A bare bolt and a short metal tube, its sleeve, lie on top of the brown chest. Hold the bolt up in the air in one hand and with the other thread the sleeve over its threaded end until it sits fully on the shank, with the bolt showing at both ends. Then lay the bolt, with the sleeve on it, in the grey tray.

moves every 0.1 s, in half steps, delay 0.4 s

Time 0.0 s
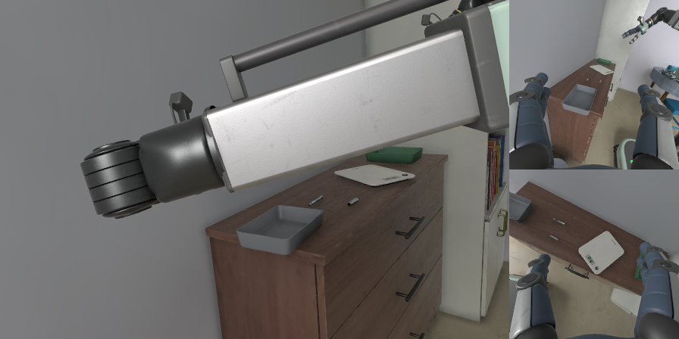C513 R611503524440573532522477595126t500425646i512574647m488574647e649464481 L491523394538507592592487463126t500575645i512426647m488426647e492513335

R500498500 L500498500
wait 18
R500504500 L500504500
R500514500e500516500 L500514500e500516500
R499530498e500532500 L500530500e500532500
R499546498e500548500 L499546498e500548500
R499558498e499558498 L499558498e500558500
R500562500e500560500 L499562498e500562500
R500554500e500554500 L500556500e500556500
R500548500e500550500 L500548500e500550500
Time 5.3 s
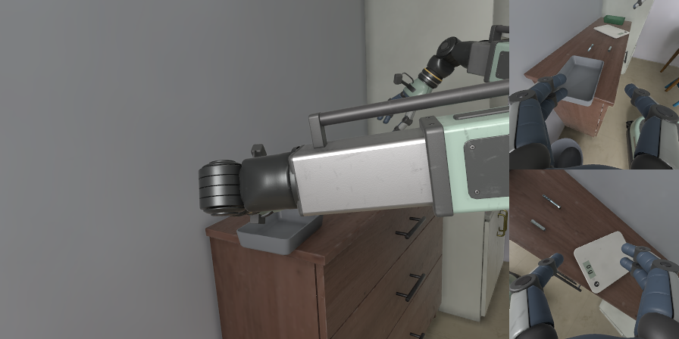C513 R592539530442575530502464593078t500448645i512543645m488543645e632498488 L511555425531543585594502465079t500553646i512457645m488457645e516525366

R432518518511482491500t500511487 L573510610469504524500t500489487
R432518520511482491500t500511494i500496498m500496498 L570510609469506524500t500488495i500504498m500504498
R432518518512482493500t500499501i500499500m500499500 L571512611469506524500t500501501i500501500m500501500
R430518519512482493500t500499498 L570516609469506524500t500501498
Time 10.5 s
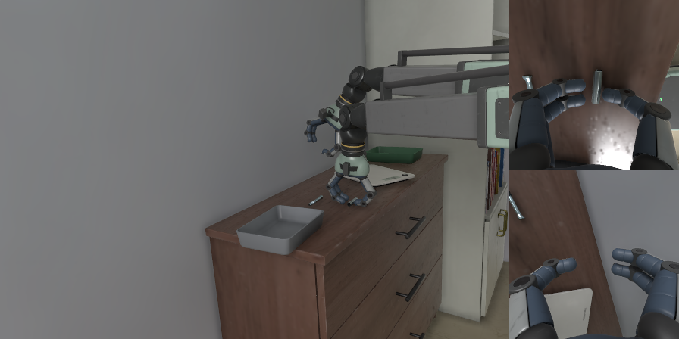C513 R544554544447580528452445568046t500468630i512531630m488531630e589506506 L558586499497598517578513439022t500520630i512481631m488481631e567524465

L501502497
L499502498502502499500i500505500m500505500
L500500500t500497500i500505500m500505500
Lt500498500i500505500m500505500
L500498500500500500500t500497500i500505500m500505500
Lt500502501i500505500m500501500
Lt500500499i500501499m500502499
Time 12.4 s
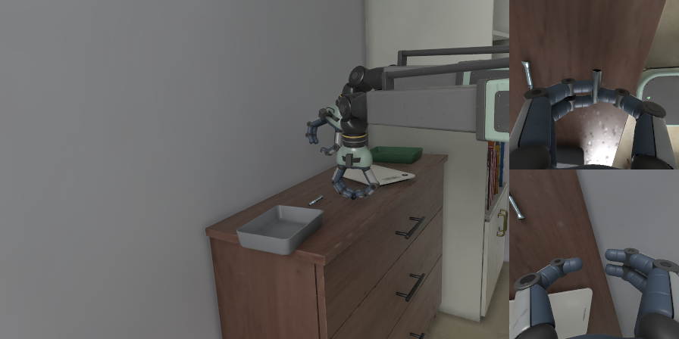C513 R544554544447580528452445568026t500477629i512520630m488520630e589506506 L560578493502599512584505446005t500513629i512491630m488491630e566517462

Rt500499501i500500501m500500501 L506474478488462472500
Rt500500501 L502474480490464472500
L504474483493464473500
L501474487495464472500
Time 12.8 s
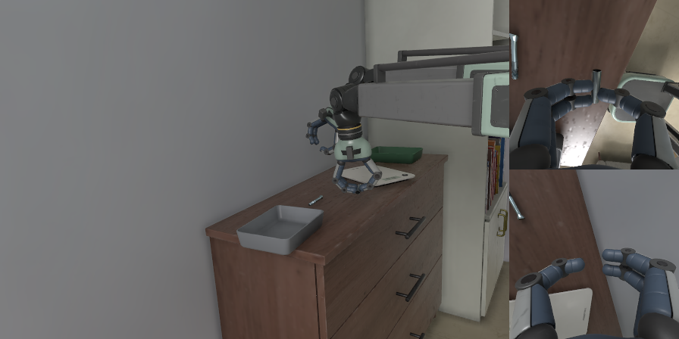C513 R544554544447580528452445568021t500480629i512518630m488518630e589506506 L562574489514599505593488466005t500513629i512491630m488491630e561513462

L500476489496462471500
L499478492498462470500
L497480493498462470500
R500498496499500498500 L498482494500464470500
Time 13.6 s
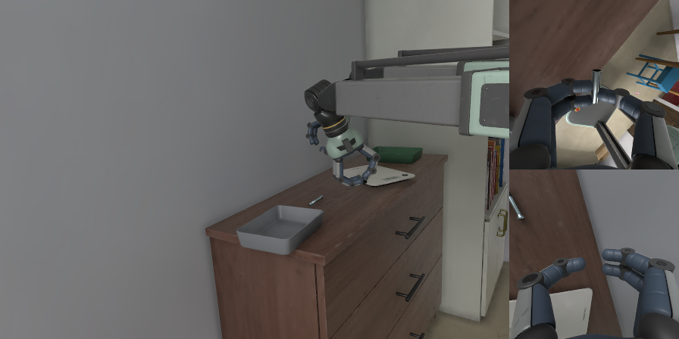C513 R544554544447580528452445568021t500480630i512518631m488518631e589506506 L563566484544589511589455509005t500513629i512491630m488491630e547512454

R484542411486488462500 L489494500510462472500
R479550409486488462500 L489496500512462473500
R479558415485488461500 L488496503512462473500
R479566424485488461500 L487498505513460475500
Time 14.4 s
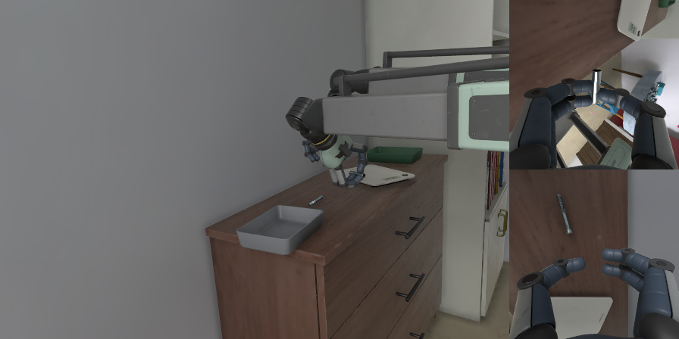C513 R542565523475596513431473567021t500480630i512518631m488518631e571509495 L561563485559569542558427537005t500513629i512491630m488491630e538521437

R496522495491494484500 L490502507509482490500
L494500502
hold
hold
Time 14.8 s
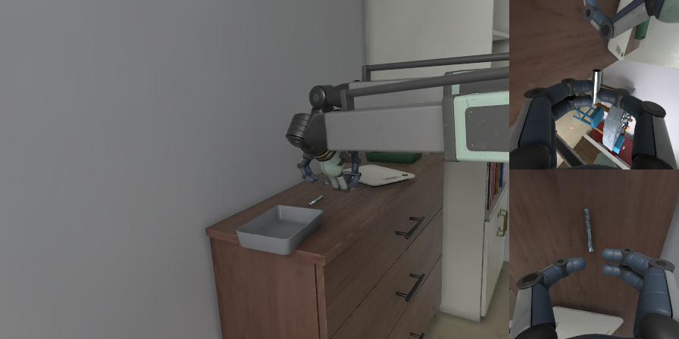C513 R540576516495600503422494563021t500480630i512518631m488518631e559516496 L558563488556557560539418541005t500513629i512491630m488491630e538527430

hold
hold
Lt500491494m500506498
R502496499 L503498501
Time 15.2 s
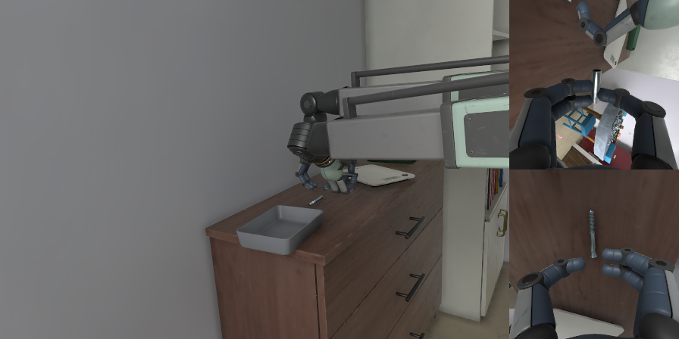C513 R540579515500600500421500561021t500480630i512518631m488518631e557517497 L557564488555553565534415541005t500513629i512491630m488491630e538529428

hold
hold
R499496498
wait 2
R499500498
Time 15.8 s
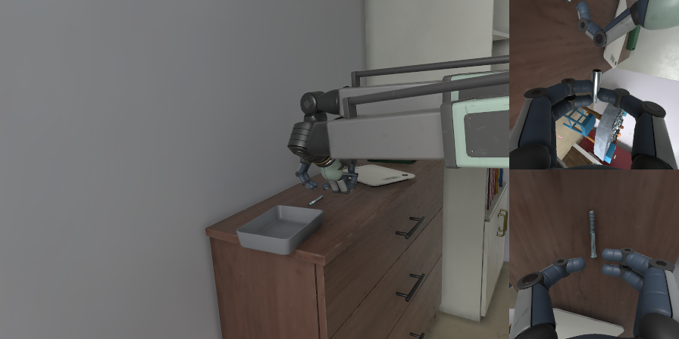C513 R540578515500600500421500561021t500480630i512518631m488518631e558517497 L557564489555553565534415541005t500513629i512491630m488491631e538528429

R498504496502502499500
R498508494
R495510493
R495510493500502500500
R496510495
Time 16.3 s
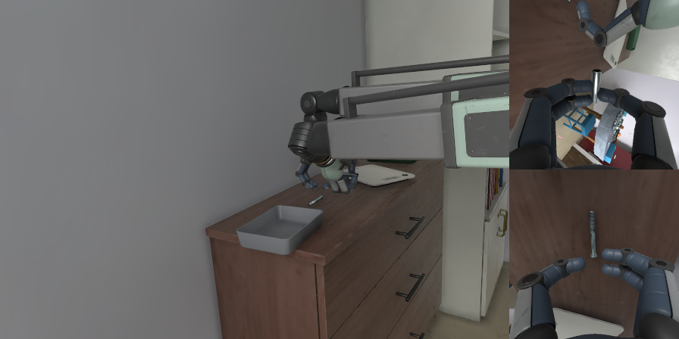C513 R540579515500600500421500561021t500480630i512518631m488518631e557517497 L557564489555553565534415541005t500513629i512491630m488491631e538529429

R498512496
R498512496
R499512498
R499512498
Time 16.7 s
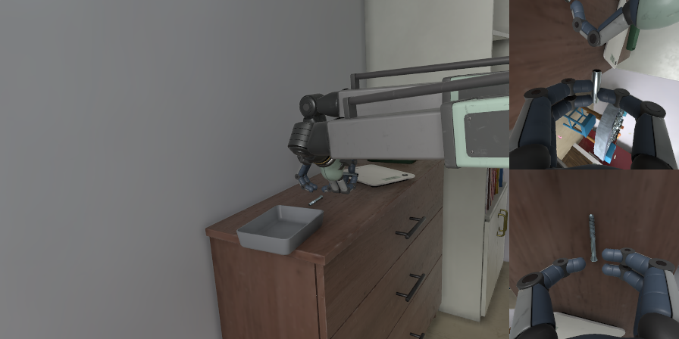C513 R539581514500600500422500562021t500480630i512518631m488518631e557519496 L557564489555553565534415541005t500513629i512491630m488491631e538529429

R501512497
R501512497
R500512500
R500512500
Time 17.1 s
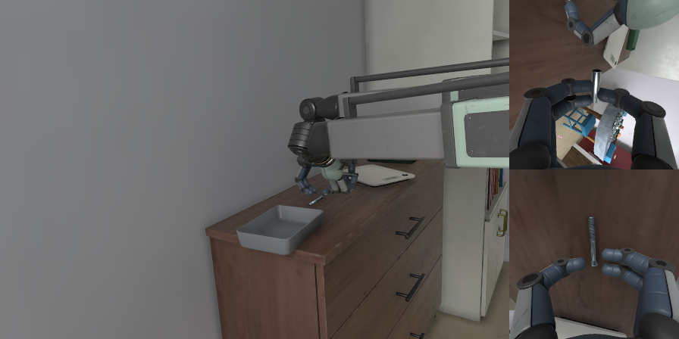C513 R539583514500600500422500562021t500480630i512518631m488518631e557521496 L557564489555553565534415541005t500513629i512491630m488491631e538529429

R500512500
R500512500 Li500506498m500506497
R499512498
R500498500
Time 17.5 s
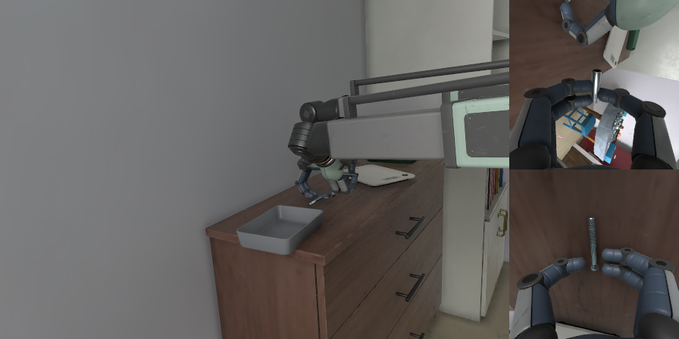C513 R539586514500600500422500562021t500480630i512518631m488518631e557523496 L557564489555553565534415541005t500513629i512491630m488491631e538529429

Ri500501500m500501500
hold
hold
hold
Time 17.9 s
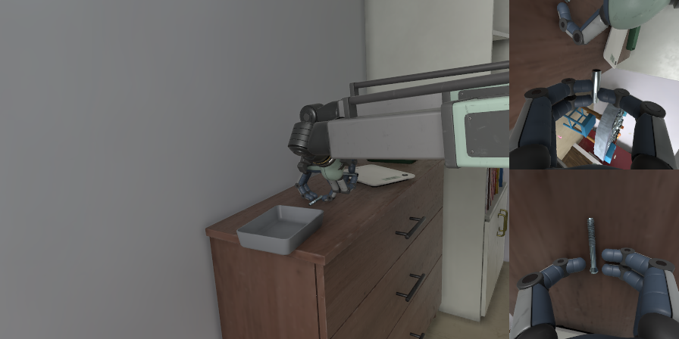C513 R539587514500600500422500562021t500480629i512518630m488518631e557524496 L557564489555553565534415541005t500513629i512491631m488491631e538528429

hold
R499498498t500501500i500499500m500499500
Rt500505500i500495500m500495500
R499500498
Rt500504500i500495500m500495500
Rt500503500i500495500m500495500
R502498499t500503500i500495500m500495500
Rt500503500i500495500m500495500
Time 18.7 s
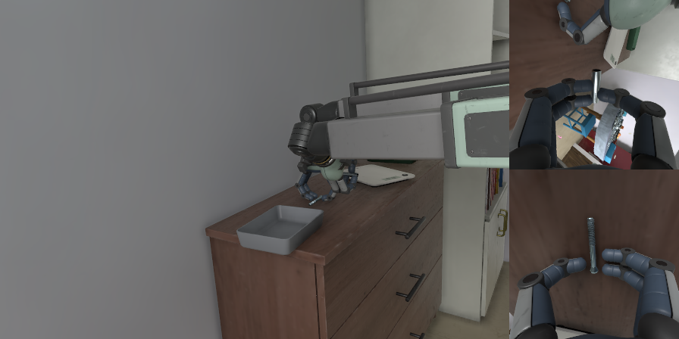C513 R539587514500600500422500562016t500483629i512516631m488516631e556524496 L557564489555553565534415541005t500513629i512491631m488491631e538528429

Rt500503500i500495500m500495500
Rt500499500i500495500m500499500
Rt500502498i500498498m500498498
R499498498t500507495i500496496m500495496
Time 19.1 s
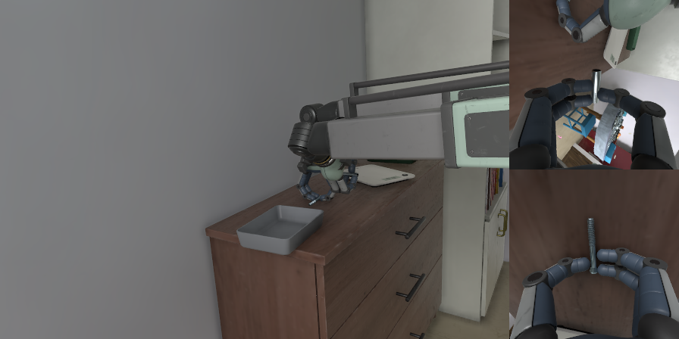C513 R539587514500600500422500562007t500487629i512510630m488511631e557524496 L557564489555553565534415541005t500513629i512491631m488491631e538529429

R499490498t500510494i500495496m500493496 L499498498
R499478498501498502500m500494497
R499462498504490505500t500508496i500494497m500493497
R499450498506482508500
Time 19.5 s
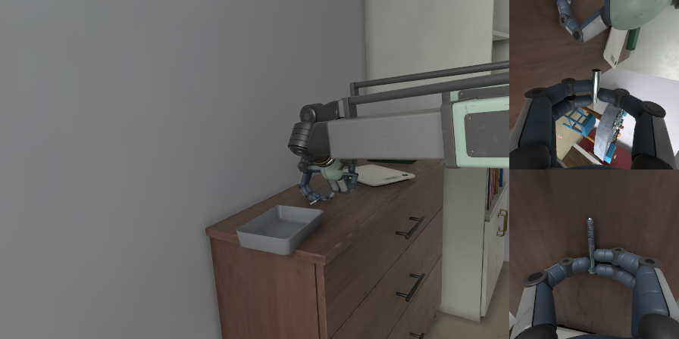C513 R539587514500600500422500562004t500487629i512508630m488509630e557524496 L557564489555553565534415541005t500513629i512491631m488491631e538529429

R498450496509472511500i500493497
R498458496511466515500
R498464496510462518500
R499464498510460519500
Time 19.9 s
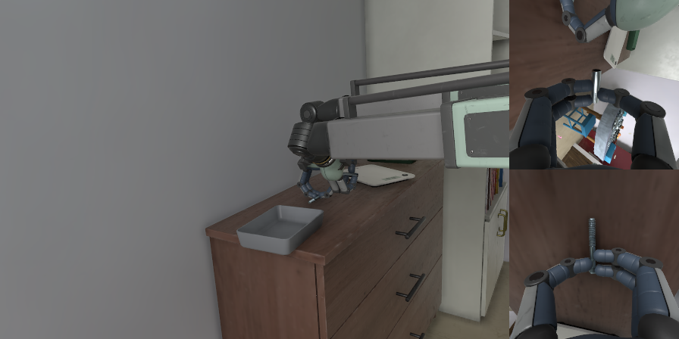C513 R539583514499600501420498560001t500489628i512508630m488508630e558520495 L557564489555553565534415541005t500513629i512491631m488491631e538529429

R498464496509460520500
R498464494507460521500
R495464493505460522500
R495464493505460522500
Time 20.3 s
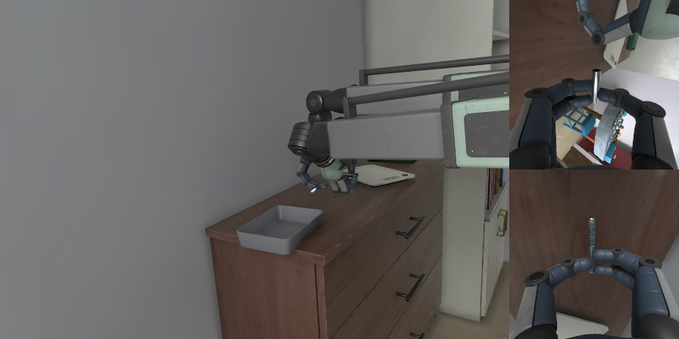C513 R539576513489599506410488543001t500489629i512507630m488508630e563515492 L557564489555553565534415541005t500513629i512491631m488491631e538529429

R494466492503460523500
R494468492503460523500
R493470490501460523500
R493474488500458522500
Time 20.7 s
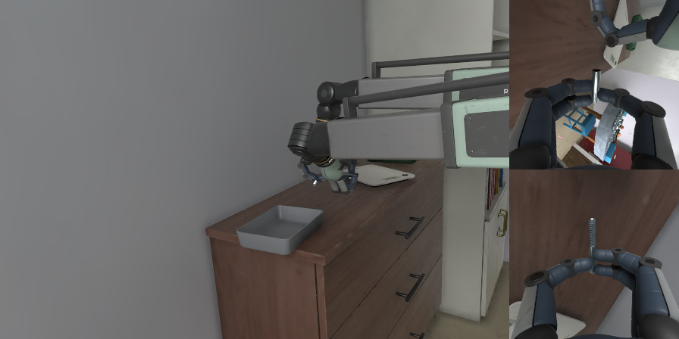C513 R538570513475597505405475520001t500489629i512507630m488508630e570511491 L557564488555553565534415541005t500513629i512491631m488491631e538529429

R493478483499458522500
R495484483497460523500
R498490479494460522500
R500494480494460522500
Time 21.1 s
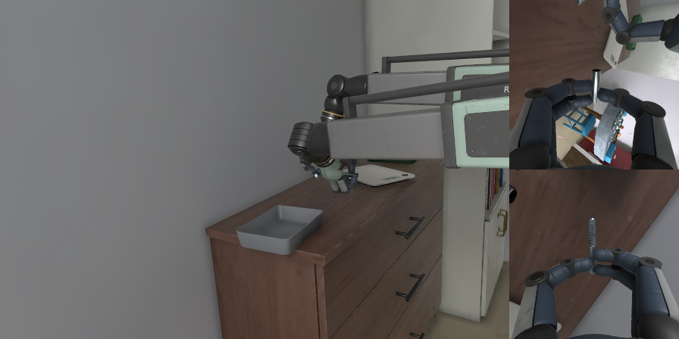C513 R536565511462592499408462497001t500489629i512507630m488508630e576509492 L557564489555553565534415541005t500513629i512491631m488491631e538529429

R503496481493460520500
R506498482492460521500
R508502483489460520500
R509502485489458520500
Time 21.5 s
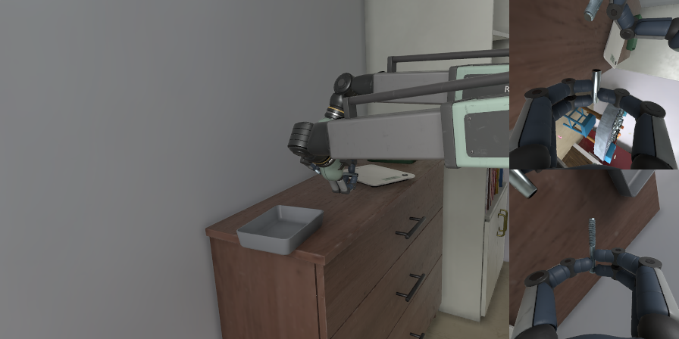C513 R535562508452587487417450476001t500489629i512507630m488508630e580511496 L557564489555553565534415541005t500513629i512491631m488491631e538529429

R507502486488458518500
R507502491488460518500
R505502491485460517500
R506502493485460515500
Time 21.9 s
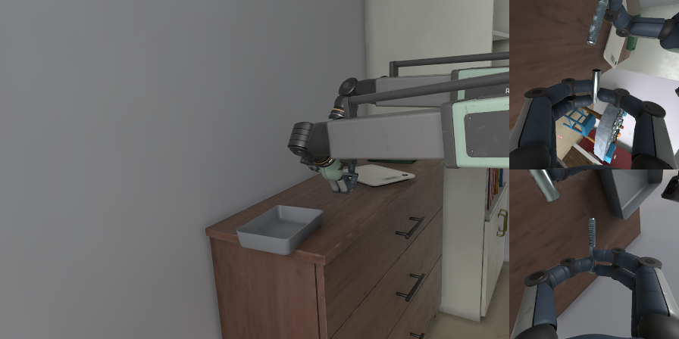C513 R536562505447579471431439461001t500489629i512507630m488508630e583515503 L557564489555553565534415541005t500513629i512491631m488491631e538529429

R506500493486464513500
R506500493487472510500
R503500497492482506500
R501498497
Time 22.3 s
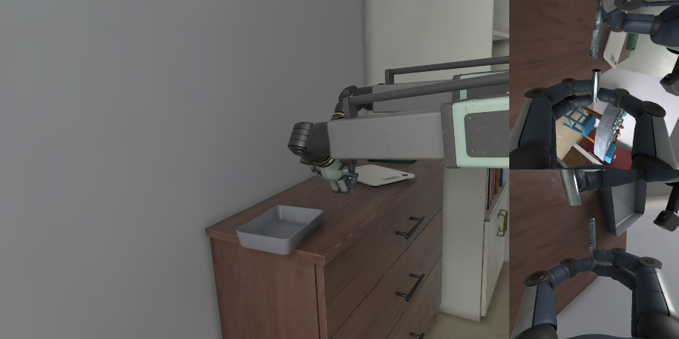C513 R537563502448571452449429451001t500489629i512507630m488508630e582519511 L557564489555553565534415541005t500513629i512491631m488491631e538529429

hold
hold
hold
L496498500
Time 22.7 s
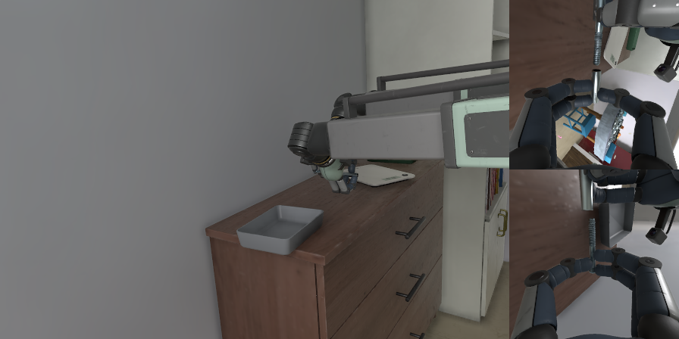C513 R538563502453564440461423449001t500489629i512507630m488508630e580522517 L557564489555553565534415541005t500513629i512491631m488491631e538529429

L491496499
L491496499
L494496501
L496498502
L495498504
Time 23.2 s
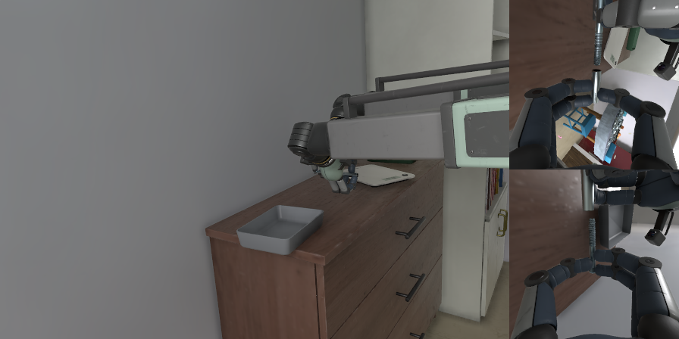C513 R538563501453564439461423449001t500489629i512507630m488508630e580522517 L557564489555553565534415541005t500513629i512491631m488491631e538529429

L495498504
L494498502
hold
Rt500507496i500493495
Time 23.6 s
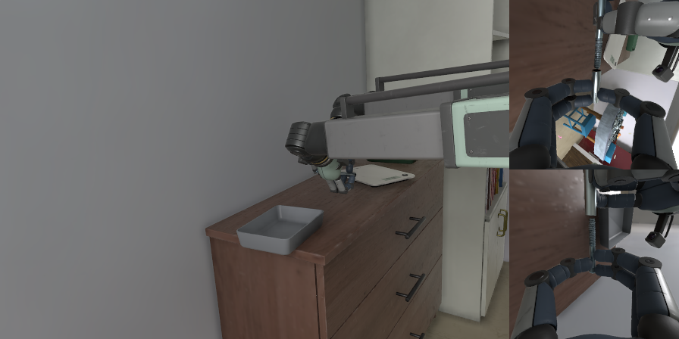C513 R538563501453564439461423449001t500489629i512507630m488508630e580522517 L556563489555553565534415541005t500513629i512491631m488491631e537528429

hold
hold
L507498495
L513498490
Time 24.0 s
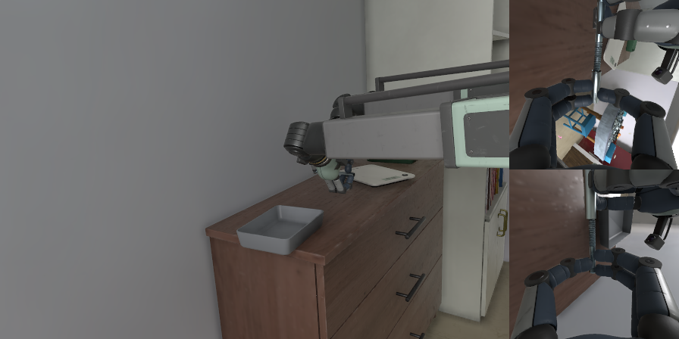C513 R538563502453564439461423449001t500489629i512507630m488508630e580522517 L555564489555553565534415541005t500513629i512491631m488491631e536528430

L514498487
hold
hold
hold
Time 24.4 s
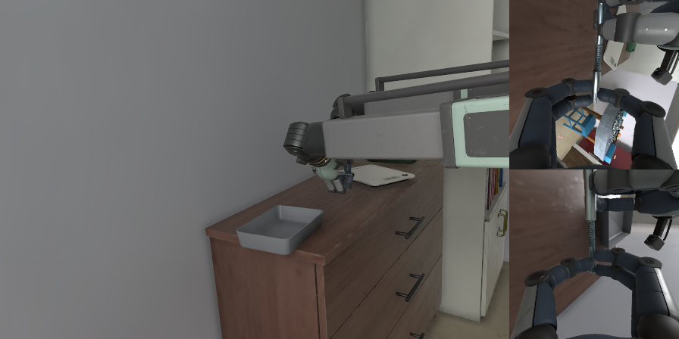C513 R538563501453564439461423449001t500489629i512507630m488508630e580522517 L556564489555553565534415541005t500513629i512491631m488491631e537528429

hold
L497496503
L495496504
L495496504
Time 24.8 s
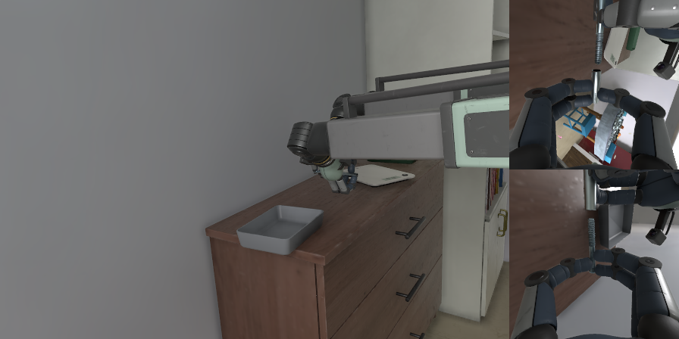C513 R538563501453564439461423449001t500489629i512507630m488508630e580522517 L557564488555553565534415541005t500513629i512491631m488491631e538528428

Li500507496
hold
hold
L498498501
L496498502
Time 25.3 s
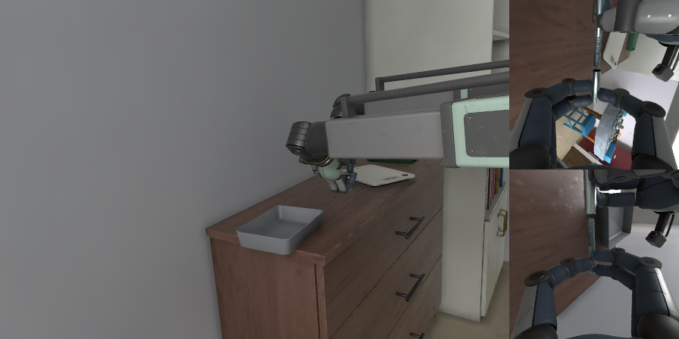C513 R538563501453564439461423449001t500489629i512507630m488508630e580522517 L556563489555553565534415541005t500513629i512491631m488491631e537528429

L494498502
L494498502
hold
L497498503
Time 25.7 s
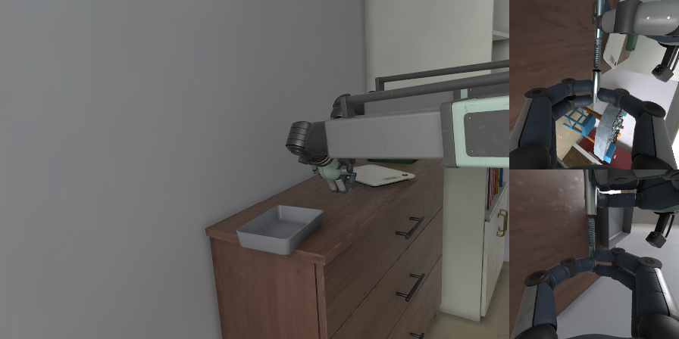C513 R538563501453564439461423449001t500489629i512507630m488508630e580522517 L556563489555553565534415541005t500513629i512491631m488491631e537528429

hold
L498498501
hold
hold
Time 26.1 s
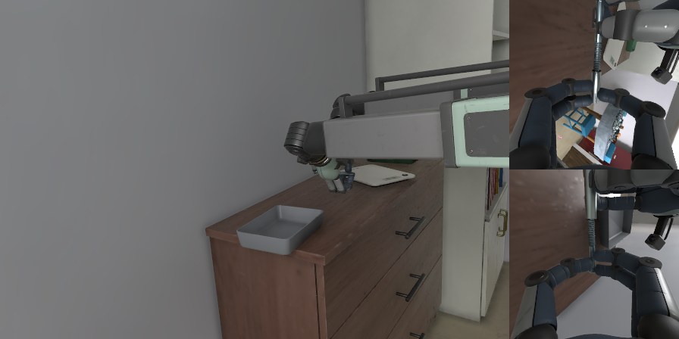C513 R538563501453564439461423449001t500489629i512507630m488508630e580522517 L555563490555553565534415541005t500513629i512491631m488491631e537528430

hold
L490498507500498500500
Rt500506497i500494496 L480498515500496500500
L473498522t500492495i500506497m500505498
L471498523
L476498519i500505497
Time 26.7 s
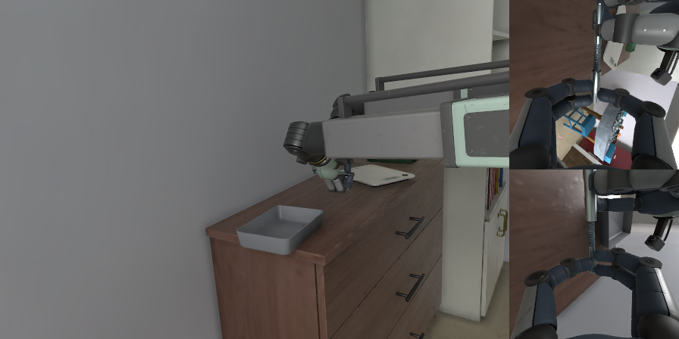C513 R538563501453564439461423449001t500489629i512507630m488508630e580522517 L555563490555553565534415541005t500513629i512491631m488491631e536528430

L481498512
hold
Rt500504498i500496497m500495497 L496496502
Rt500501499i500498499m500498499
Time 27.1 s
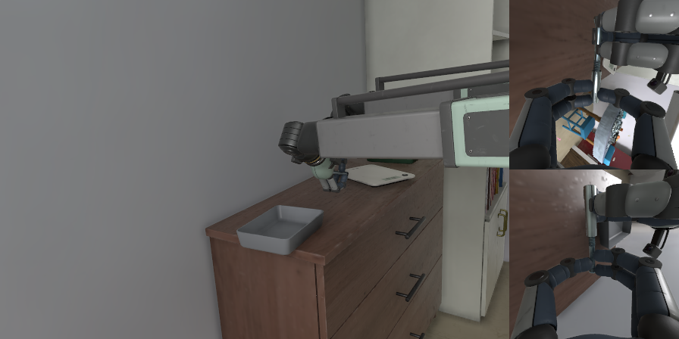C513 R538563501453564439461423449001t500489629i512507630m488508630e580522517 L551563494554553566533415542005t500513629i512491631m488491631e532528434

R500500500t500499500i500501500m500501500
Rt500497500i500503500m500503500
R500500500499502498500t500495500i500505500m500506500
R496500502494510492500t500493500i500510500m500508500
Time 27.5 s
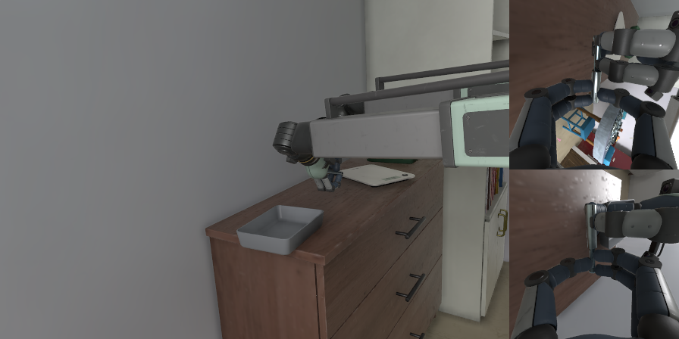C513 R538563501453564439461423449002t500489629i512507630m488508630e580522517 L549563495554553566533415542005t500513629i512491631m488491631e531528435

R494500502486520482500t500496500i500507500
R491502504481528476500
R489502505478530473500t500508500i500496500m500495500
R489504505478530473500t500507500m500495500
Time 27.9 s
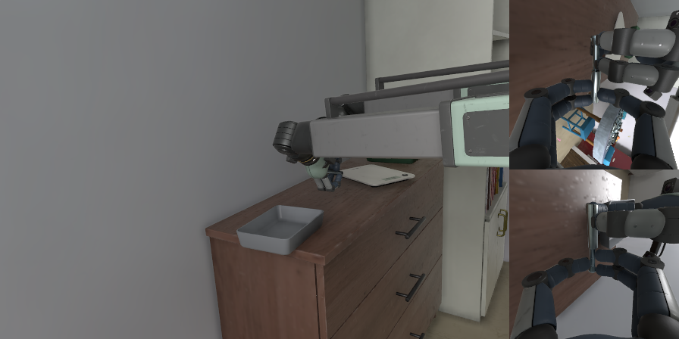C513 R538563502453564439461423449010t500485629i512511630m488512630e580523517 L549563495554553566533415542005t500513629i512491631m488491631e531528435

R490504507478530473500m500495500
R490504507479532472500t500504500i500496500m500495500
R490502507480530474500i500496501m500495500
R493500503486520482500t500503500i500496501m500495500
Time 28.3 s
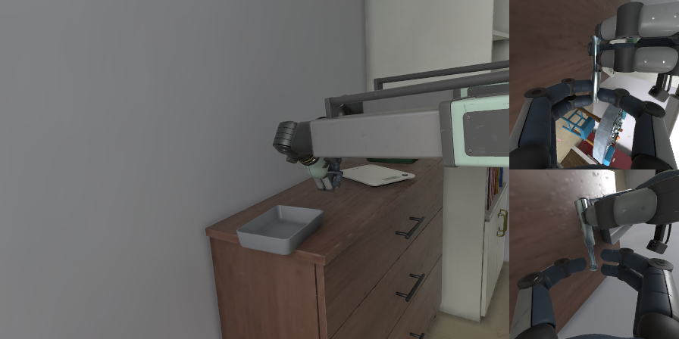C513 R537564503453564440444425465012t500485629i512514630m488514630e578523518 L549563495554553566533415542005t500513629i512491631m488491631e531528435

Rt500503500i500495500m500495500
Rt500500499i500499499m500499499
Rt500503497i500498498m500498498
Rt500506495i500496496m500497497
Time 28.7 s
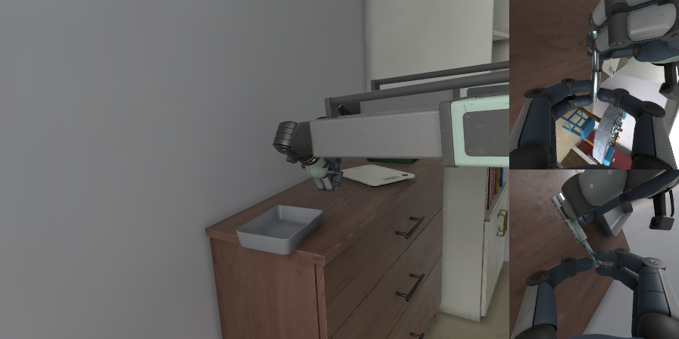C513 R535565504452564440428433485002t500490629i512510631m488508631e577524519 L549563495554553566533415542005t500513629i512491631m488491631e531528435

Ri500495497 L498498501
Rt500506497i500494497m500496498 L492498506
L483498511
L477498516
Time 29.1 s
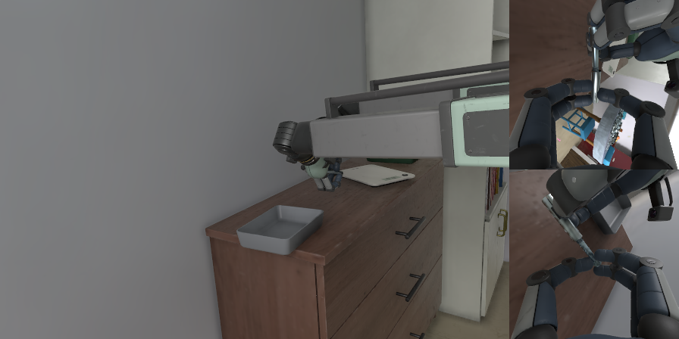C513 R535565504452564440426434489000t500491629i512508630m488506630e577524519 L549563495553553566533415542005t500512629i512491631m488491631e531528435

Rm500497499 L476498519
L478498516
L483498511
hold
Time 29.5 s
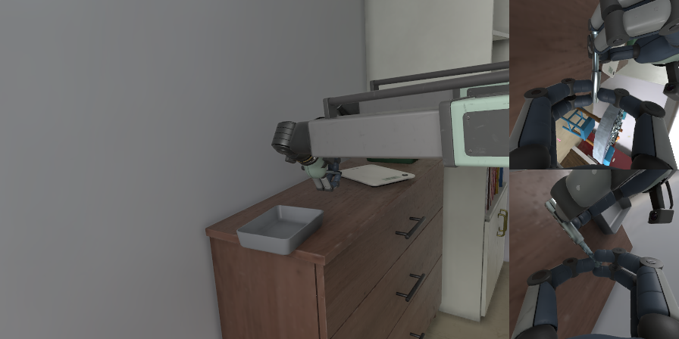C513 R535565504452564440426434488000t500492628i512508630m488504629e577524519 L548563496554553566533415542005t500512629i512491631m488491631e529528436

hold
hold
hold
Rt500503499i500496499m500498500
